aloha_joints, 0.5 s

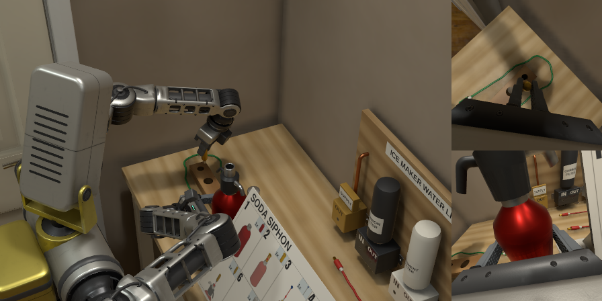R joints 88 -20 -121 85 -158 99 124, 477 128 127, 97 -6 -24, -6 -100 0, 92. L joints 94 37 -109 55 86 -95 -44, 537 397 109, -19 35 -92, 88 48 0, 17. Torso joints 389. Base. Camera -150 -1076 1450, 35 69 -64, 89 -46 -1
[1.647, 0.644, -1.911, 0.962, 1.509, -1.658, -0.773, 0.15, 1.529, -0.345, -2.105, 1.487, -2.758, 1.728, 2.163, 0.83, 0.389, 0.000, 0.000, 0.000]

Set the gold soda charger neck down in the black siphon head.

[1.819, 0.624, -1.817, 1.201, 1.476, -1.651, -1.047, 0.11, 1.527, -0.345, -2.107, 1.485, -2.760, 1.727, 2.165, 0.74, 0.390, 0.000, 0.000, 0.000]
